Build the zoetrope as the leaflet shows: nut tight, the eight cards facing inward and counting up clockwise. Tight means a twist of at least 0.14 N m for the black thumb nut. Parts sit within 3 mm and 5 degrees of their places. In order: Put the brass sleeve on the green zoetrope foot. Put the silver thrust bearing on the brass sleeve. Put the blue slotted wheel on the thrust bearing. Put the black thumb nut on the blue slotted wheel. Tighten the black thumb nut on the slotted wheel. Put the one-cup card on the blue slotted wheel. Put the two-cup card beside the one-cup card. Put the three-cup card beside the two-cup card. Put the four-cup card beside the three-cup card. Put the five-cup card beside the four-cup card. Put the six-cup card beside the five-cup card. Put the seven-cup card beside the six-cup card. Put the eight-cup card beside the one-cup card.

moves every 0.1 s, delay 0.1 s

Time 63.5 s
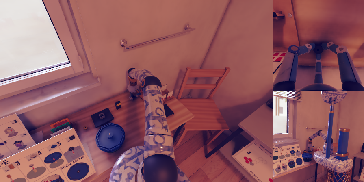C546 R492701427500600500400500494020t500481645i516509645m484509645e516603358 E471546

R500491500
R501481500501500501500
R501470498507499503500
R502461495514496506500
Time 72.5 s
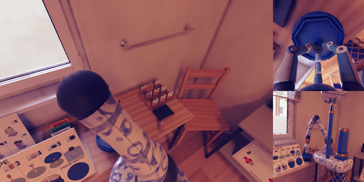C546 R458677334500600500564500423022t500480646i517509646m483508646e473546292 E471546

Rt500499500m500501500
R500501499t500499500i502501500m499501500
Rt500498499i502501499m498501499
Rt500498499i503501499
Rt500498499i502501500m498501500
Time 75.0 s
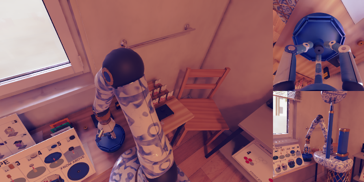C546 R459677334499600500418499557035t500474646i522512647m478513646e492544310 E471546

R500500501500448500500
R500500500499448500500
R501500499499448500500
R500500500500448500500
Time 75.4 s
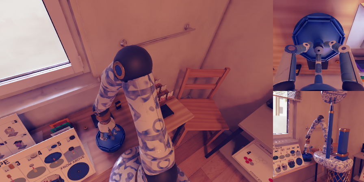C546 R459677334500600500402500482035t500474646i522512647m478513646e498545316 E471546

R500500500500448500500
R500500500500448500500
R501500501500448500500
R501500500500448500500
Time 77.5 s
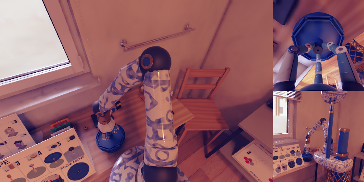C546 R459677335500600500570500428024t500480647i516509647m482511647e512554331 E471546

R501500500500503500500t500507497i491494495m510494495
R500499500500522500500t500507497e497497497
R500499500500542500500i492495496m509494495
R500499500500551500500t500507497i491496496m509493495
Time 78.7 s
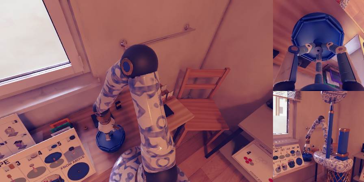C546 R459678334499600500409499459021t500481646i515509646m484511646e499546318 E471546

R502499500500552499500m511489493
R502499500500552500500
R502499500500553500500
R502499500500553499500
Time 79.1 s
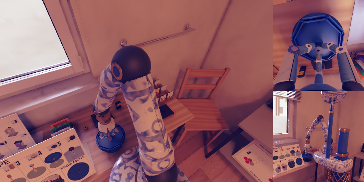C546 R458678334499600500407499536021t500481646i516509646m484511646e494545313 E471546

R502499500500553499500
R502499500500553499500
R503499500500552499500
R503499499500552499500i487493493m509489493
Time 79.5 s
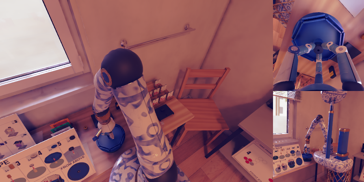C546 R458678335500600500460500592021t500481646i516509646m485511646e489544308 E471546

R503499499500553500500
R502499499500553500500
R502499498500552499500i486494493m508489494
R502499498500552499500
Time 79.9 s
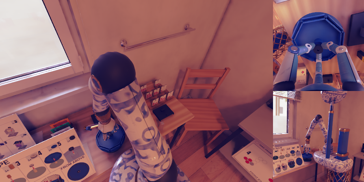C546 R458678335500600500538500593021t500481646i516508646m484510645e485544304 E471546

R502499498500553499500
R502499498500553499500
R502499498500552499500
R502499498500552499500
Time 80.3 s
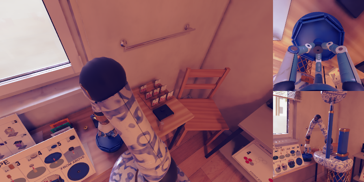C546 R459678335500600501593500538021t500480646i515508646m484509645e480545299 E471546

R501499498500553499500t500510496i488495494m509490495e492502491
R501499498500553499500
R501499498500552500500
R500499498500552500500
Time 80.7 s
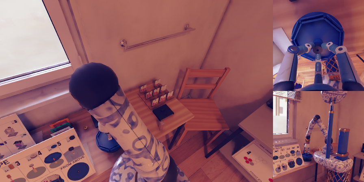C546 R459678335500600500592500460021t500480646i515508646m483509646e476545295 E471546

R500499498499549499500
R500499499499530499500
R500499499500510500500
Rt500510495i490494494
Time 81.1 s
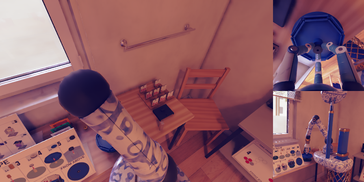C546 R459678335500600500564500423021t500480646i515509646m483509646e473546293 E471546

hold
Rt500508496i492495496m508493495
Rt500503499i497499499m503498499
Rt500499500i500501500m499500500
Rt500499500i501501500m499501500
Rt500498500i501501500m498501500
Rt500498500i502501500m498501500
Rt500497500i503502500m496502500
hold
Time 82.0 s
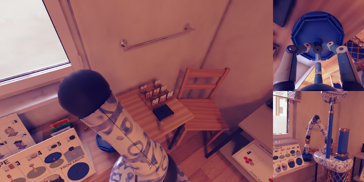C546 R459677334500600500564500423028t500476646i517510646m481510647e473546293 E471546

Ri504502500m497502500
Ri503502500
R501500500500497500500
R501500500500478500500m500501500
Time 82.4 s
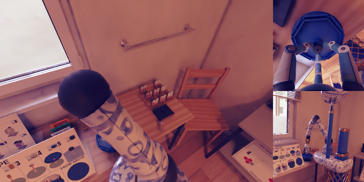C546 R459677334500600500565500424034t500475646i521512646m477512647e473546293 E471546

R500500500500458500500
R500500500500449500500i501500500
R500499500500448500500
R500499500500448500500
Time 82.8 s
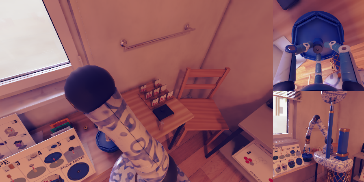C546 R459677334501600500597499475035t500475646i522513646m478513647e477545296 E471546

R500500501500448501500
R500500500499448501500
R500499500500447500500
R500499500500447500500
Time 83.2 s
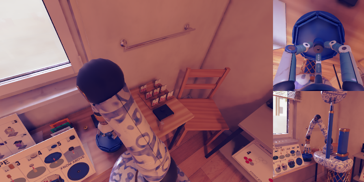C546 R459677334500600500586499551035t500475646i523513646m478513647e482544300 E471546

R500500500499448501500
R500500501499448501500
R500500500500448500500
R500500500500448500500
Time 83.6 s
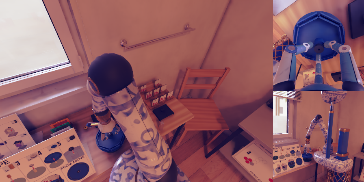C546 R459677334500600501523499597035t500475646i523513646m478513647e486544305 E471546

R501500500499448500500
R501499500499448500500
R500499500500448501500
R500500500500448501500
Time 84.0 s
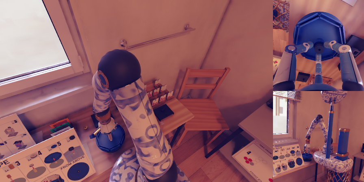C546 R459677334500600500447500585035t500475646i523513646m478513647e491544309 E471546

R500500500500448500500
R500500500500448500500
R500500500499448500500e514504515
R500500501499448500500
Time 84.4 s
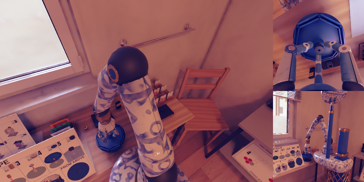C546 R459677334499600500402499522035t500475646i523513646m478513647e496545314 E471546

R500500501500448500500
R500500500500448500500
R500500499500447500500
R500499500500447500500
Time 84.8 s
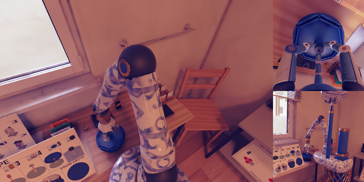C546 R459677334500600500416500445035t500475646i523513646m478513647e501547319 E471546

R500499500500448500500
R500500500499448500500
R500500500499448500500
R500500500500448501500
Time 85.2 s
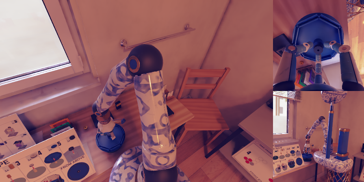C546 R459677334501600499481499402035t500475646i523513646m478513647e506549325 E471546

R500500500500448501500
R500500500500448500500
R500500500500451500500
R500500500500470500500
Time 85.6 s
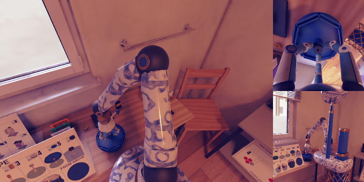C546 R459677334501600500556500417035t500475646i523513646m478513647e512553330 E471546

R501500500500490500500
R500500500
hold
Rt500502500i498499500m502499500
Rt500504500i496498500m504498500
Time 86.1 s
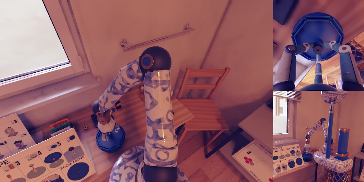C546 R459677334501600500569499428035t500475646i522513646m478513647e513554331 E471546

Rt500504500
Rt500504500i496498500m504497500
Rt500504500i496498500m504497500
Rt500502500i496498500m504498500
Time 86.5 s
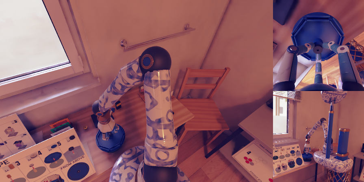C546 R459677334501600500569500428025t500479647i518510646m482510647e513554331 E471546

Rt500502499i498499499m503498498
Rt500505497i495497497m507496496
Rt500508497i492496496m509494495
Rt500507497i493496496
R500499500500503500500
R500499500500522500500i494496497
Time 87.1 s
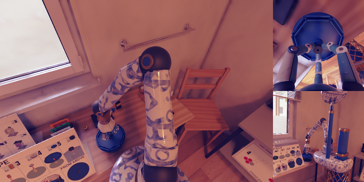C546 R459677334501600500569499427022t500480646i515509645m483510646e512554331 E471546

R500499500500542501500e492492490
R501499500501551501500t500507497i493496497m509493495
R501500500500552500500t500508497i491495496m510492495
R501499500500552499500t500509496i490495495m511491494
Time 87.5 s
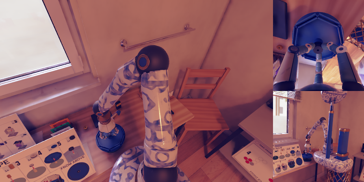C546 R459678334499600500515500401022t500480646i516509645m484511646e508550326 E471546

R501499501500553500500t500510496m512491493
R501500500500553500500t500509496i490494495m512490493
R501499500500552499500
R501499501500552499500
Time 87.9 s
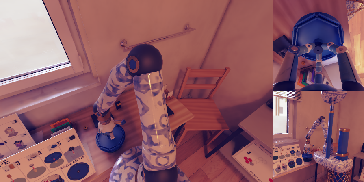C546 R459678334499600500439500420021t500481646i515510645m484511646e502547320 E471546

R501499501500553499500
R502499501500553500500
R502500500500552500500
R502499500500552499500m511488493
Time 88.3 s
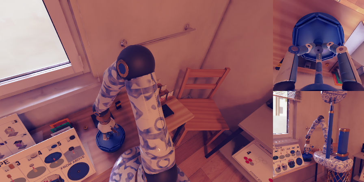C546 R459677334499600500401499487021t500482646i516510646m484511646e497545315 E471546

R502499500500553499500
R502500500500553499500
R502499500500552499500
R502499500500552499500
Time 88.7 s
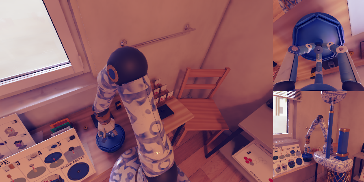C546 R458677335500600500421500562021t500482646i516510646m485511646e492544310 E471546

R502499499500553499500i488494494m509488493
R502499499500553499500
R503500499500552500500
R503499499500552500500
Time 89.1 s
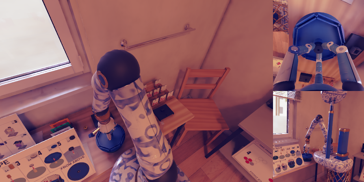C546 R458677335500600500489500599021t500481646i516509646m485510646e487544306 E471546

R502499499500552499500
R502499498500553499500
R502499498500553499500e493500492
R502499498500553499500m508488494
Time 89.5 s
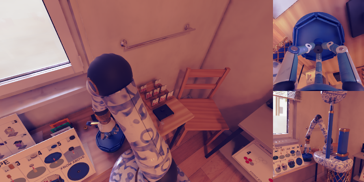C546 R459677335500600500563500577021t500481646i516509646m485510646e484544302 E471546

R502499498500552499500
R501499498500552499500
R501499498500552499500
R501499498500552500500
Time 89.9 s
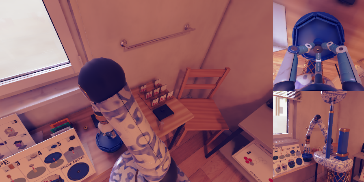C546 R459677335500600500600500509021t500480646i516509645m484509646e479545298 E471546

R501500498500553500500
R501500498500553499500t500511495i490495495
R500499499499549499500
R500499499500530500500
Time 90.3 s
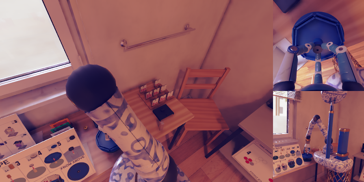C546 R459678335500600500576500435021t500480646i515508645m483508646e474546294 E471546

R500499499500510500500
Rt500509496i493496497m508492495
Rt500507497i496497498m506493496
Rt500506498m505494497
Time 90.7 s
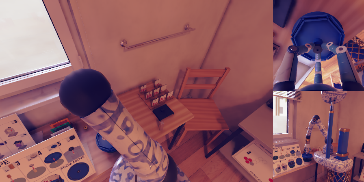C546 R459677334499600500564500423022t500479646i515509646m483508646e474546293 E471546

Rt500502499i498499499m502498499
Rt500500499i500501500m499500500
Rt500499500i501501500m499501500
Rt500499500i501501500m498501500
R500500500t500498500i502501500m498501500
Rt500497500i503502500m497501500
Rm498501500
Rt500499500i503502500m498502500
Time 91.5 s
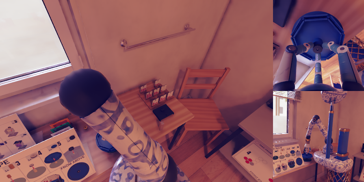C546 R459677334499600500564500423031t500475646i519511646m480510646e474546293 E471546

Ri503502500m498502500
R500500500500497500500i502501501
R500500500500478500500t500499500i502501501m499502500
R500499500500458499500
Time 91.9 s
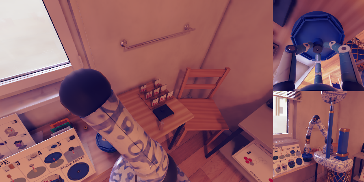C546 R459678334500600500574500433035t500475646i522513646m478512646e474546294 E471546

R501499500500450500500
R500500500500448500500
R500500501500447500500
R500499500500448501500
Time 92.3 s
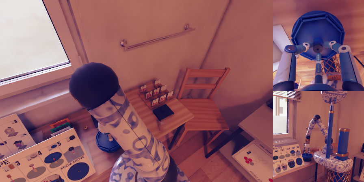C546 R459677335501600500600499504036t500474646i522513647m478513646e478545298 E471546

R501499500499448501500
R501500500500448500500
R499500500500448500500
R499499500499447500500
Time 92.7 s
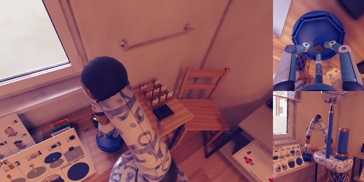C546 R459677334500600501567499574036t500474646i522513647m478513646e483544302 E471546

R500499501499448501500
R501500501500448501500
R501500500500448500500
R500500499499448500500
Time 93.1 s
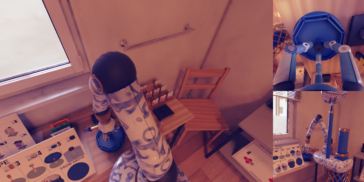C546 R459677334500600501494499600036t500474646i522513647m478513646e487544306 E471546

R500500500499448500500e513501513
R500500501500447500500
R500500500500448501500
R500500500499448501500
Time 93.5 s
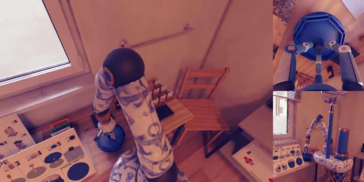C546 R459677334500600500424499565036t500474646i522513647m478513646e493544311 E471546

R500499500499448500500
R500500500500448500500
R500500500500448500500
R500500500500448500500
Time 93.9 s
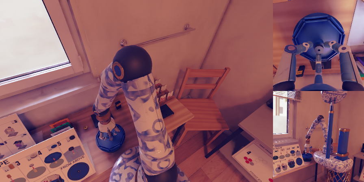C546 R459677334500600500400500492036t500474646i522513647m478513646e497545315 E471546

R500500500500448500500
R500500500500448500500
R500500500499448500500
R500500500499448500500
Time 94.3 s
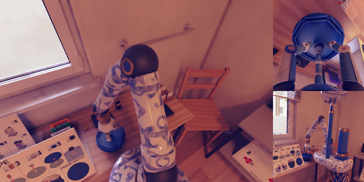C546 R459677334500600500436500423036t500474646i522513647m478513646e502547321 E471546

R500500500500448501500
R501499500500447501500e516508514
R500499500500447500500
R500500501500448500500
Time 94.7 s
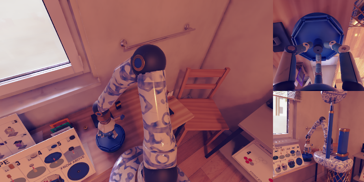C546 R459677334500600500510500401036t500474646i522513647m478513646e508551326 E471546

R500500500500448500500
R500500500500452500500
R500500500500470500500
hold
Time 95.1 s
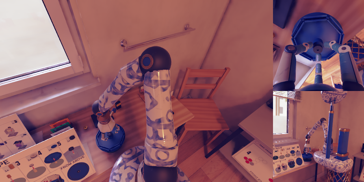C546 R459677334501600500569500427036t500474646i522513647m478513646e513554331 E471546

hold
R500500500500500500500
hold
Rt500502500i497499500m502499500
Rt500505500i496498500m504497500
Ri495497500
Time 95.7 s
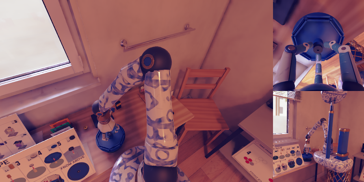C546 R459677335501600500570500428032t500476646i520512647m479512646e513554331 E471546

Rt500505500i496497500m504497500
Rt500505500i496497500m504498500
Rt500502500i497498499m503498499
Rt500506497i491495495m509495495
Rt500510495i486492492m514492492
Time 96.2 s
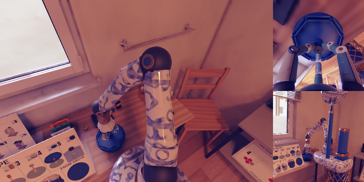C546 R459677335501600500569500428023t500480647i516509646m483510646e513554331 E471546

R500500500500504500500t500510495
R500499499500522501500t500510495m514492493
R501499499500541501500t500511495i486493493
R501499500500550500500i485493492m514490492
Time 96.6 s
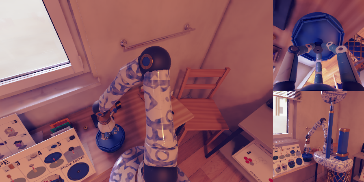C546 R459677334500600500543500410021t500481646i516508646m484510646e511552329 E471546

R500499500500552500500t500513493i483492490m516489490
R500499500500552500500t500514493i482491490m518488490
R500499500500552500500m518488489
R500499500500552499500
